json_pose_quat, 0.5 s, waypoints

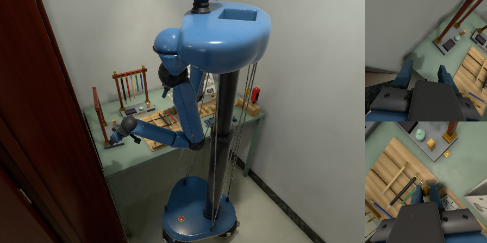R 396 -426 963, 36 18 -92, 20 -97 -11, 19. L 420 222 1063, 62 -23 -75, -23 -97 11, 62. Base. Camera -187 949 1851, 24 -75 -61, -96 -29 -1
{"right": {"position": [0.396, -0.426, 0.963], "rotation": [0.075, -0.975, -0.086, -0.189], "gripper": 0.019}, "left": {"position": [0.420, 0.222, 1.063], "rotation": [0.093, 0.930, -0.088, 0.344], "gripper": 0.062}, "base": [0.000, 0.000, 0.000]}

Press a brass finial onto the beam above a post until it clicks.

{"right": {"position": [0.519, -0.317, 1.074], "rotation": [0.102, -0.929, -0.263, -0.239], "gripper": 0.001}, "left": {"gripper": 0.061}}
